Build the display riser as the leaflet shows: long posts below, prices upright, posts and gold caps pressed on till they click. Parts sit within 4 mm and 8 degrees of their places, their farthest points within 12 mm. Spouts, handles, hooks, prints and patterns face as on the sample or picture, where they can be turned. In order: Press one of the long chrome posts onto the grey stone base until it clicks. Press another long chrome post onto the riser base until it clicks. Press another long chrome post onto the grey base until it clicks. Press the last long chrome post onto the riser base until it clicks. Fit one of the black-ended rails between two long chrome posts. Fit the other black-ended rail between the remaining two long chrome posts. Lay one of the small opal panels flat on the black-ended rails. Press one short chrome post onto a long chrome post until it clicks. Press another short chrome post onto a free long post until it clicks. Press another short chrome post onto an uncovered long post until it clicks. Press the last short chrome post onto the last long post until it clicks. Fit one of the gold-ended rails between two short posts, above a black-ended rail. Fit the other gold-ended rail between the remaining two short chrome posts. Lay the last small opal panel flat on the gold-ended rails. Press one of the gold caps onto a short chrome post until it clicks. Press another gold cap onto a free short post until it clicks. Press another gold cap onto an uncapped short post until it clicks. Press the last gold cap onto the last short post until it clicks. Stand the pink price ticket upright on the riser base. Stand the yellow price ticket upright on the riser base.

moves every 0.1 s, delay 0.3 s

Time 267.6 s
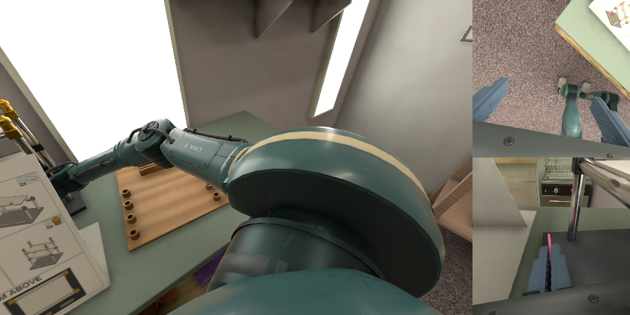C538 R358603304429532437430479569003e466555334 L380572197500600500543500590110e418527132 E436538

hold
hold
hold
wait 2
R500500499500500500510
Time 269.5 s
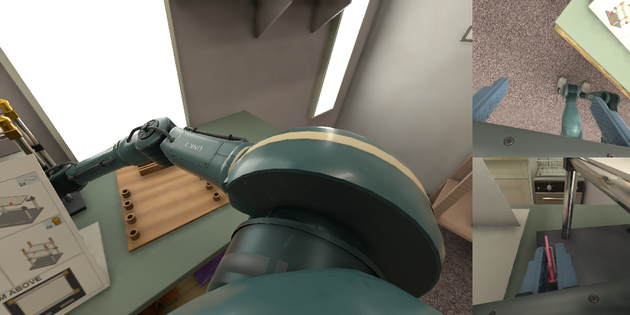C538 R356604305426533441434479572013e466555334 L380572197500600500543500590110e418527132 E436538

R499498500499500501500
R498496499497500503500
R498493496495500505500
R499490496493500507500
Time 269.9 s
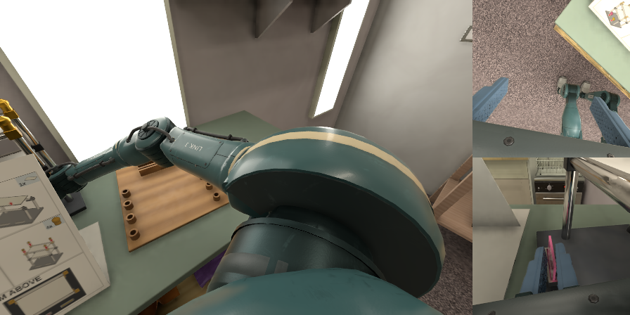C538 R356603305426532441434479572013e466555334 L380572197500600500543500590110e418527132 E436538

R503489495494500506500
R508491494496500504500
R515493494498500502500e516497517
R521496498499500501500e519494520
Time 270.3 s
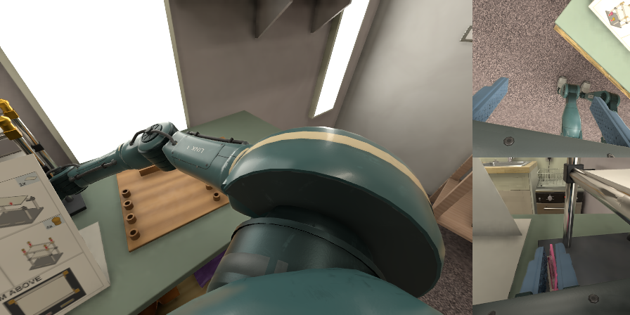C538 R356600303424521439435480574013e468559335 L380572197500600500543500590110e418527132 E436538

R525495507
R528495516
R530495522
R531496526
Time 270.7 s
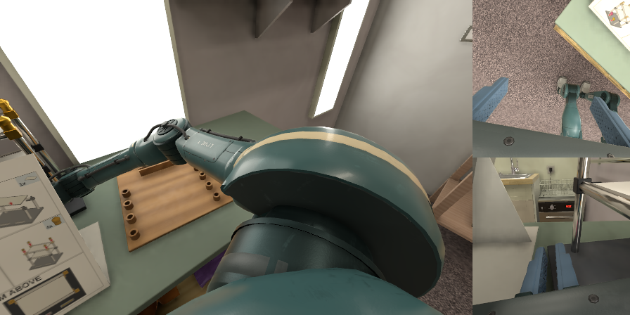C538 R363597302423517439436480575013e476557344 L380572197500600500543500590110e418527132 E436538

R535497529
R540498531500500499500
R547499529500501498500e544487520
R554500524500501497500e548485518
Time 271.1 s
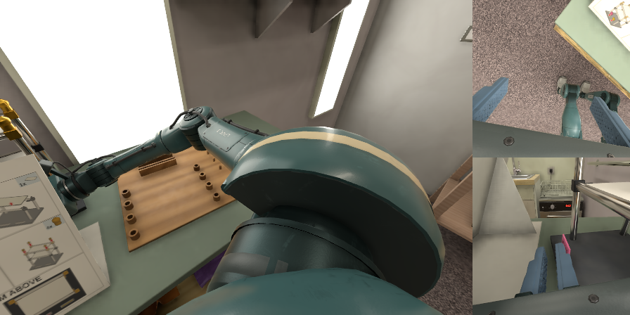C538 R376595313423517439436480575013e490555353 L380572197500600500543500590110e418527132 E436538

R558501521499502496500
R560501519499502496500
R560501519499502496500
R560501519500502495500
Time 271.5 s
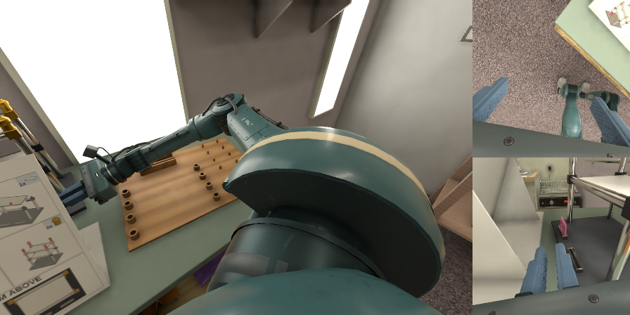C538 R398595325422520440437482576013e512549361 L380572197500600500543500590110e418527132 E436538

R560501518500502495500
R560501518499502496500
R560501519499501496500
R560501519499501496500
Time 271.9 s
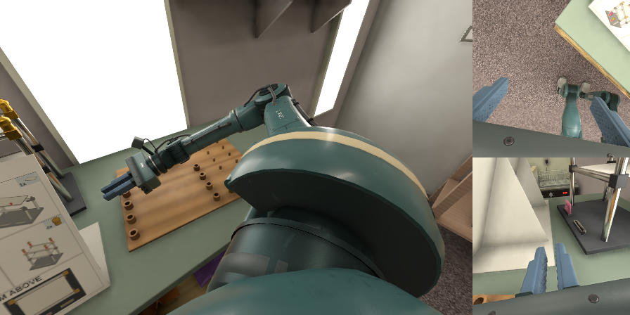C538 R425595333421525444439487578013e538545362 L380572197500600500543500590110e418527132 E436538

R561501519499502495500e553502474
R561501519500502495500e551503471
R560501519500502496500e544502470
R560502520500502496500
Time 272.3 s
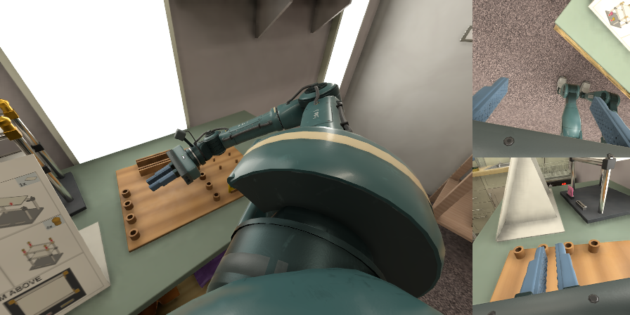C538 R451595342421529446441491580013e562545353 L380572197500600500543500590110e418527132 E436538

R561502520500502495500
R561501520499502495500
R561501520499502495500
R560502520500502495500
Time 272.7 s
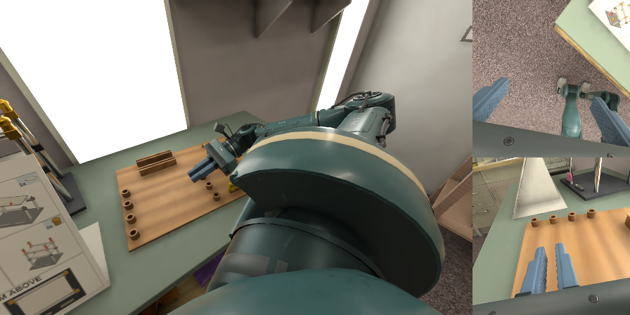C538 R477595350421534449444494583013e580544340 L380572197500600500543500590110e418527132 E436538

R552507515500501496500
R541512510500501497500
R526513505
R512512500e502504498
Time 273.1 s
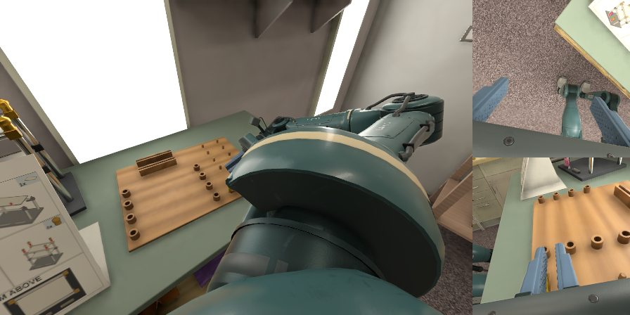C538 R506597359422540451447499585013e588541331 L380572197500600500543500590110e418527132 E436538

R503507499e500503500
Re500501501
hold
hold
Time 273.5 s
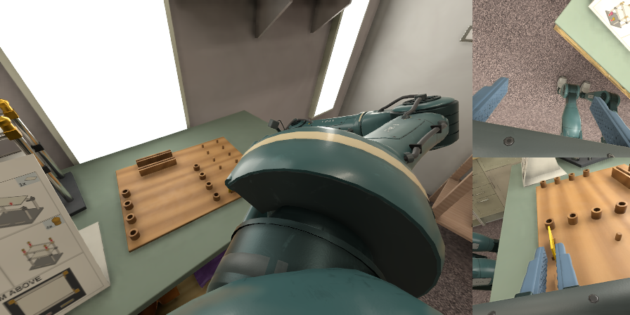C538 R513601360422541452447500585013e589542329 L380572197500600500543500590110e418527132 E436538

hold
hold
R500500501
R500500502
R500500501
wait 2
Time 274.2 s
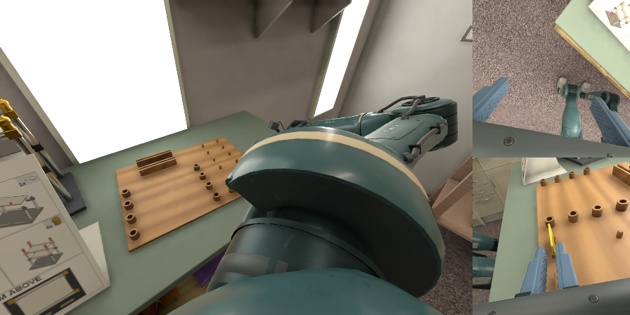C538 R513601360422541452447500585013e588542330 L380572197500600500543500590110e418527132 E436538

R497503498
R493506496500499499500
R489508493
R486509491499499499500
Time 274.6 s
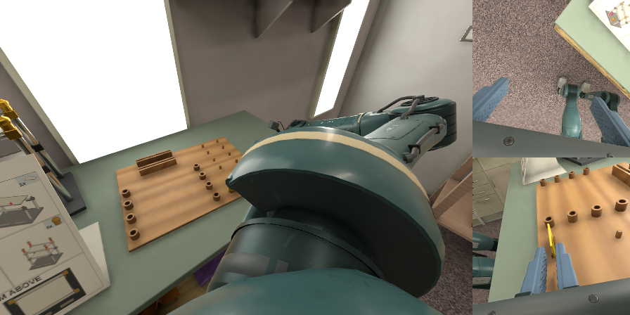C538 R512602360422541452447500585013e588542330 L380572197500600500543500590110e418527132 E436538

R488507492
R492505495
R496502497
hold
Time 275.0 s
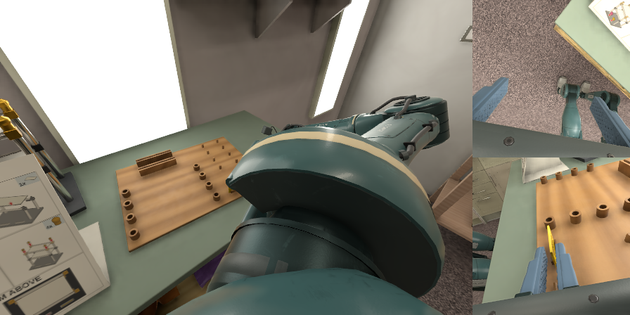C538 R507605357424541450446501584013e587543332 L380572197500600500543500590110e418527132 E436538

hold
R501500500500500500497
R500500500500500500497
R500500500500500500497
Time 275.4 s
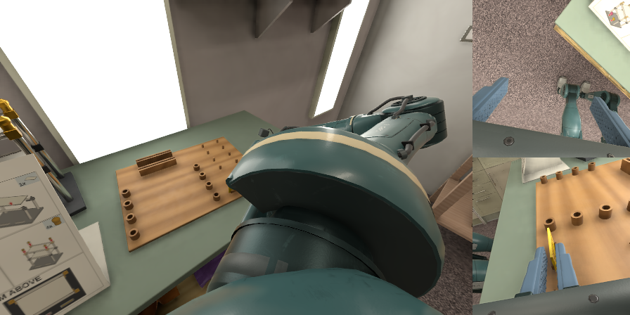C538 R506606356424541450446501584013e587543332 L380572197500600500543500590110e418527132 E436538

hold
R500500500500500500497
hold
hold
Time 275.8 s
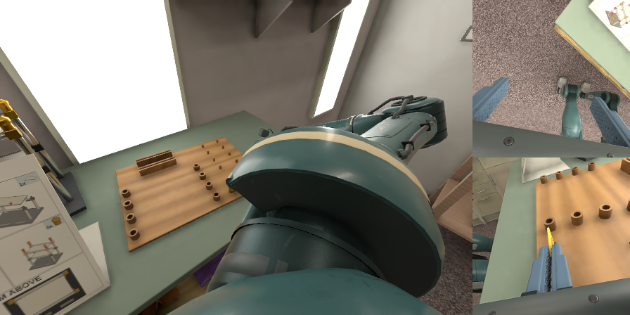C538 R506606356424541450446501584004e587543332 L380572197500600500543500590110e418527132 E436538

hold
R500496500
R499491500500500500506
R495485499
R488482497500499501500
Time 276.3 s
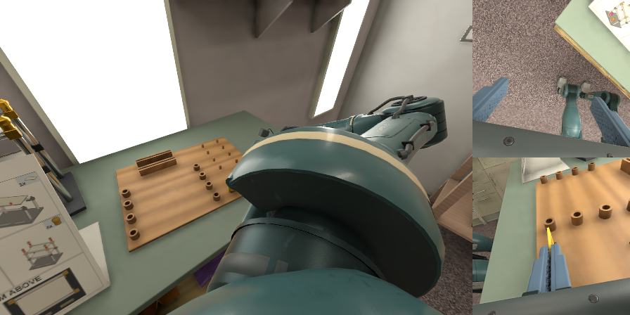C538 R506606356424541451446501584003e587542332 L380572197500600500543500590110e418527132 E436538

R474484495500498501500
R461489492500498502500
R450495489499497502500
R443498488499497502500
